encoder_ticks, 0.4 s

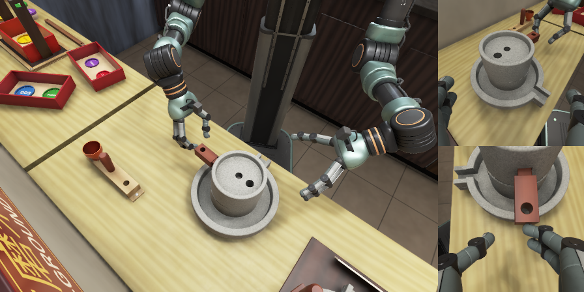R joints -6 21 110 44 -83 40, 445 -235 898, 27 41 -87, 85 -53 2, 41, tips 0 -31 145, 12 23 144, -12 30 147. L joints 13 -2 91 51 -91 16, 517 36 966, 13 -80 -59, -99 -16 -1, 126, tips 0 83 141, 12 -82 142, -12 -82 142. Torso joints 811. Base. Camera 878 -121 1491, -58 -7 -81, -17 98 4
1980,2292,3302,2543,1103,2508,41,0,-31,145,12,23,144,-12,30,147,2200,2030,3080,2633,1013,2233,126,0,83,141,12,-82,142,-12,-82,142,811,0,0,2048

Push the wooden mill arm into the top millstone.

1996,2264,3294,2542,1103,2477,44,0,-31,145,12,31,148,-12,30,147,2202,2033,3075,2638,1015,2232,126,0,84,141,12,-82,142,-12,-82,142,811,0,0,2048
